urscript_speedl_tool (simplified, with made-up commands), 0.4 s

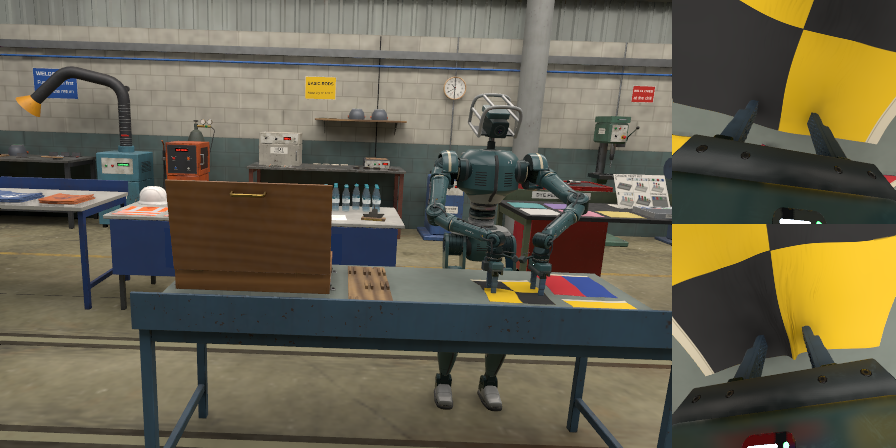R 666 659 1987, 0 100 0, 2 0 -100, 50. L 855 659 1984, 0 100 0, -2 0 100, 70. Base. Camera 663, 1 20 98, 100 -3 0

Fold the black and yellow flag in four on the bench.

right: speedl(in_tool([0.001, 0.001, 0.000, 0.00, 0.00, 0.00]), a=5)
right: rq_move(148)
left: speedl(in_tool([0.000, -0.002, 0.000, 0.00, 0.00, 0.00]), a=5)
left: rq_move(138)
set_base([0.000, 0.000, 0.000])
